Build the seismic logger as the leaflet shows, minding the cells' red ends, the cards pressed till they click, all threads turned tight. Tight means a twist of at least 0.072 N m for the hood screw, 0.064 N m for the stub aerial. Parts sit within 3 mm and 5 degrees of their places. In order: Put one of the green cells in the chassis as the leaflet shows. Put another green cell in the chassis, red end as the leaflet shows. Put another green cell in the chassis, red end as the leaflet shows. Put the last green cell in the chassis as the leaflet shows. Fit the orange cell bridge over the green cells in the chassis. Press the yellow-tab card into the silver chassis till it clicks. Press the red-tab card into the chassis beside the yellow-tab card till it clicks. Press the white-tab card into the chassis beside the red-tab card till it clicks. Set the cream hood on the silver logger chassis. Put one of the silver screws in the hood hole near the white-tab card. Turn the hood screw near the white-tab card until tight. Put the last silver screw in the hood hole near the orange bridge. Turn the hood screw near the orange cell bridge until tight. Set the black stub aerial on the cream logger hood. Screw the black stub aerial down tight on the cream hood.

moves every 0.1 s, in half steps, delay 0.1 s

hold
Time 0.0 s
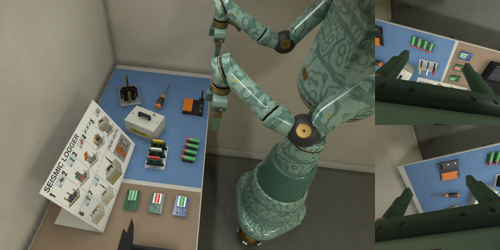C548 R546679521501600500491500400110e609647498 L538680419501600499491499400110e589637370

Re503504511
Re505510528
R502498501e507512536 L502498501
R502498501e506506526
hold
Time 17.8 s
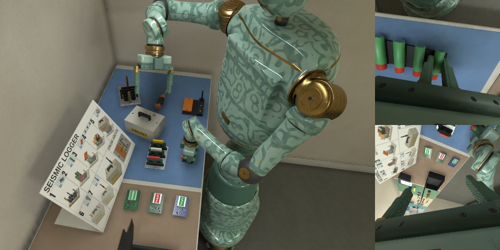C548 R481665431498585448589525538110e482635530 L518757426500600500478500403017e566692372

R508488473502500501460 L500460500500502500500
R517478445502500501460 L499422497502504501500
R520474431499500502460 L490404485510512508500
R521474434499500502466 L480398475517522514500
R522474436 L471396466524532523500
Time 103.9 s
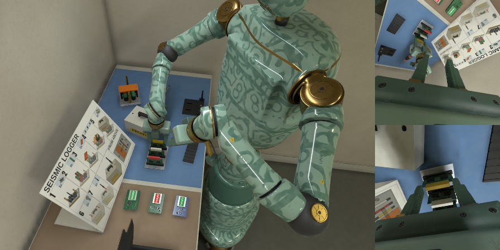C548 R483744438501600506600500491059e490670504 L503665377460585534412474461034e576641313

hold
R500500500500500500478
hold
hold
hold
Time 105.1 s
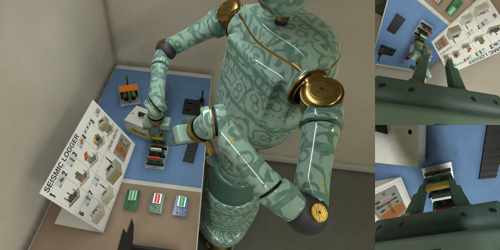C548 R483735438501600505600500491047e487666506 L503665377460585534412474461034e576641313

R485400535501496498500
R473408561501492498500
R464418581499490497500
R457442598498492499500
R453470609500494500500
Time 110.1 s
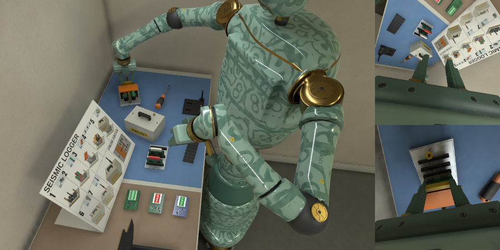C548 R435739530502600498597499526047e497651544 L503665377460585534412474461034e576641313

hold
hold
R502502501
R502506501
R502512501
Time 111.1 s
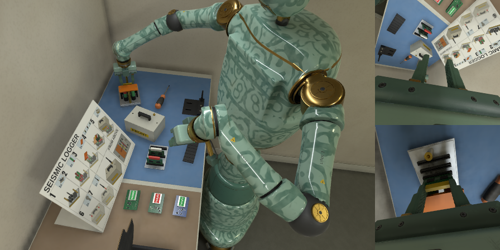C548 R435742530501600498597499526047e497653543 L503665377460585534412474461034e576641313

R500514500
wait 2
R502510501
R502506501500500500511
hold
R501502498
hold
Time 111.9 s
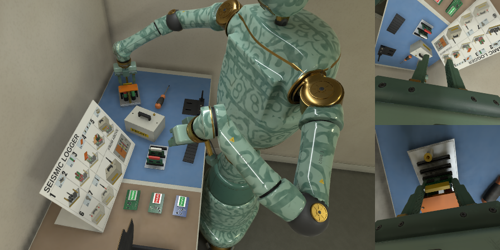C548 R435742530501600498597500526057e497653543 L503665377460585534412474461034e576641313

R501496498
R502470497
R503444490
R517442457500506500500
R534458418501512498500
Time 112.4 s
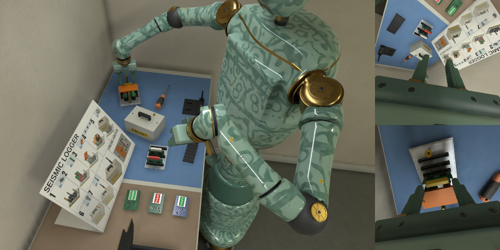C548 R435736529501600498597500526058e498650546 L502665377460585534412474461034e576641313

R541472397501514498500
R543480389500514500503
R545484386500514500500
R547490387501514498500
R547496387501512498500
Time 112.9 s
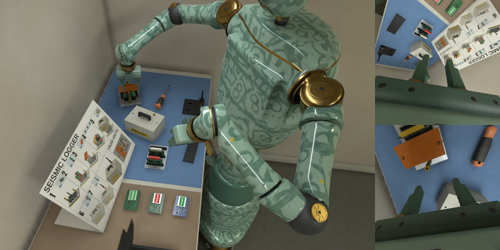C548 R446728502500600499599500513061e497648547 L503665377460585534412474461034e576641313

R545502386500510500500
R547508387500508500500
R546510388500506500500
R549510388500506500500
R547508387500506500500
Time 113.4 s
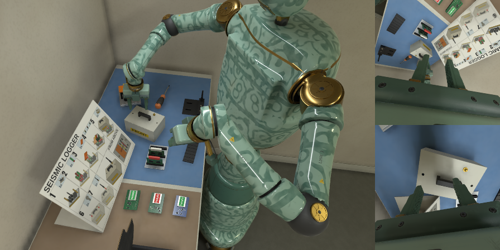C548 R459729471501600500600499505061e491656533 L503665377460585534412474461034e576641313

R545502386500508500500
R547496387500508500500
R547492387500508500500
R544490387500510500500
R543492389500510500500
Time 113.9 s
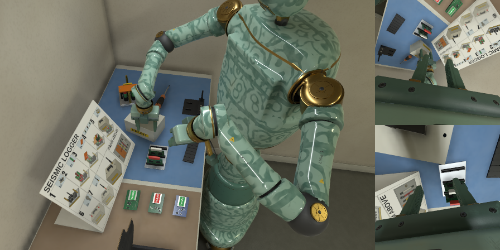C548 R472729439501600500600499497061e486663509 L503665377460585534412474461034e576641313

R543500394499508502500
R530526425499506502500
R516550463
R506540490498500499500
hold
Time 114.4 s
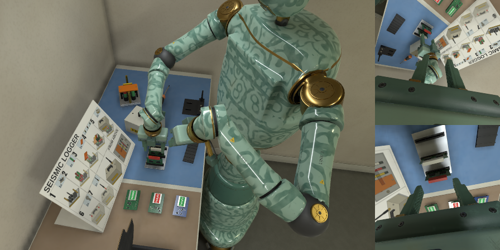C548 R481734416500600501600500491061e488667487 L503665377460585534412474461034e576641313

hold
hold
hold
hold
R501500503
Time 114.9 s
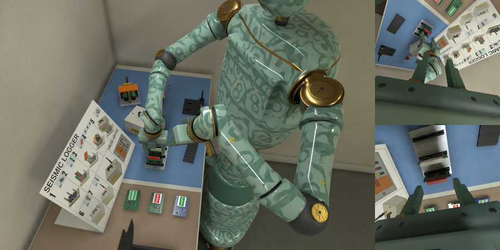C548 R481736416500600500600500491061e488668487 L503665377460585534412474461034e576641313

hold
hold
hold
R497520496505500498497
R497540494513500498500
R498540495
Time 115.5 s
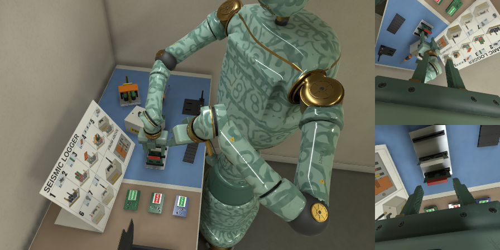C548 R481738416501600502600499491059e489668486 L503665377460585534412474461034e576641313

R499532497
R502518501
hold
hold
R500498500500500500480
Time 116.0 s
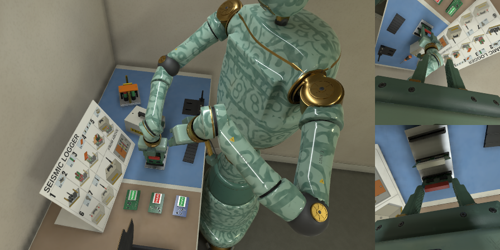C548 R481745416501600505600499491058e492671482 L503665377460585534412474461034e576641313

hold
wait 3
R500500500
hold
hold
R500478500
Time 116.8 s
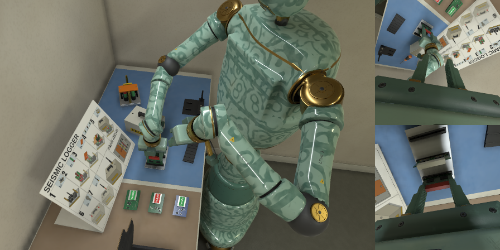C548 R481745416501600506600499491047e492671482 L503665377460585534412474461034e576641313

R501454498
R501424498
R498406503
R488408530500496500500
R474420559500492500500
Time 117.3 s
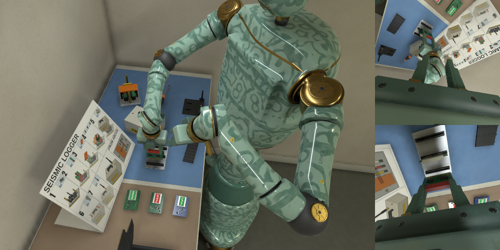C548 R480730416501600505600500491047e487665484 L503665377460585534412474461034e576641313

R460436588501490498500
R454450607499488497500
R452464615499488497500
R454476621501490498500
R455486622500492500500
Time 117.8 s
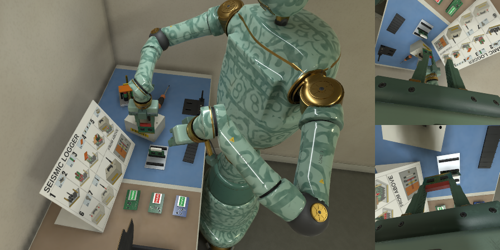C548 R470714439501600504600499500047e481654508 L503665377460585534412474461034e576641313

R457496623500494500500
R459504624500496500500
R461510625498496499500
R462512623498496499500
R460514622500496500500
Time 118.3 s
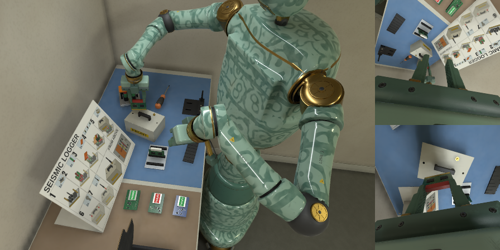C548 R458713473501600503600498506047e489649535 L503665377460585534412474461034e576641313

R459512619500496500500
R458508621497494501500
R458504621497490501500
R456502620497488501500
R453500618497486501500
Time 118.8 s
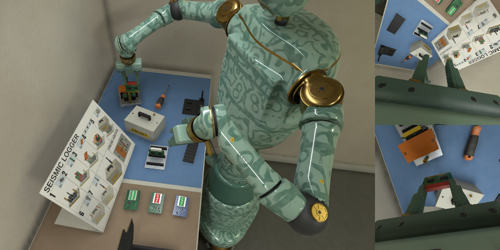C548 R446716506502600501599498512047e499642550 L503665377460585534412474461034e576641313

R453500613497484501500
R462514593499484502500
R471530569499488502500
R485524535
R497508510502498501500
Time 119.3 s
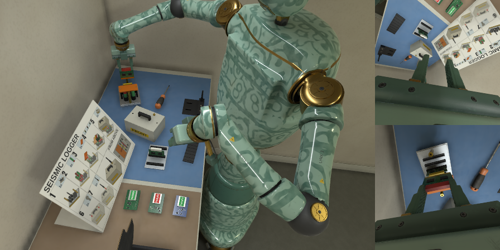C548 R434719534501600498597499524047e500642552 L503665377460585534412474461034e576641313

R501500498
hold
R501504498
R499520497
R497536496501498498500
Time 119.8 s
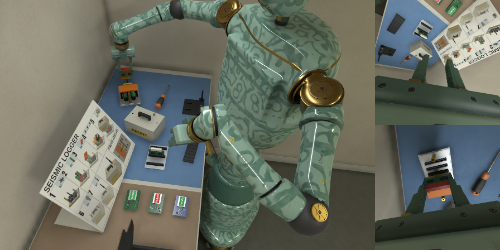C548 R434721535501600499597499525047e500643551 L503665377460585534412474461034e576641313

R499546497
R501550498502500501500
R500550500
R500548500
R500528500
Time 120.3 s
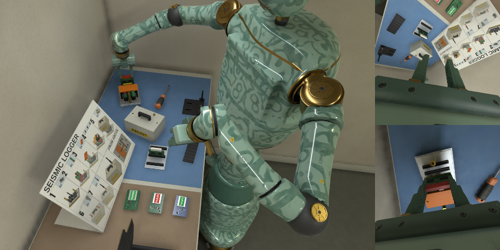C548 R433733535502600500597498526047e498650546 L503665377460585534412474461034e576641313

hold
hold
hold
R503500499
hold
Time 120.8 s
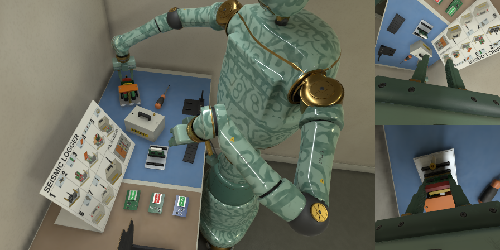C548 R433737535501600500597499526047e498652545 L503665377460585534412474461034e576641313

R500502500498500499500
R500504500
R500506500
R502506501
R502506501
